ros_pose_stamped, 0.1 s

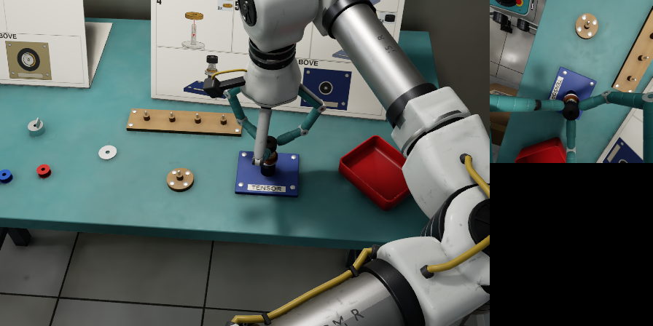R 524 -390 929, 0 0 -100, 97 -25 0, 24, tips 0 -19 167, 16 10 167, -16 9 167. Base. Camera -38 -342 1622, 62 -1 -78, -4 -100 -1
pose: {position: {x: 0.5244, y: -0.3905, z: 0.9291}, orientation: {x: -0.790, y: -0.613, z: -0.002, w: 0.000}}
gripper: {position: 0.0240}
thumb: {thumb_x: 0.0000, thumb_y: -0.0187, thumb_z: 0.1668}
index: {index_x: 0.0156, index_y: 0.0095, index_z: 0.1674}
middle: {middle_x: -0.0160, middle_y: 0.0087, middle_z: 0.1671}
base: {forward: 0.0000, left: 0.0000, turn_left: 0.000}

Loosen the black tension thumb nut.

pose: {position: {x: 0.5244, y: -0.3904, z: 0.9285}, orientation: {x: -0.940, y: -0.340, z: -0.001, w: 0.001}}
gripper: {position: 0.0278}
thumb: {thumb_x: 0.0000, thumb_y: -0.0203, thumb_z: 0.1667}
index: {index_x: 0.0173, index_y: 0.0103, index_z: 0.1675}
middle: {middle_x: -0.0177, middle_y: 0.0094, middle_z: 0.1675}
base: {forward: -0.0001, left: 0.0000, turn_left: 0.000}
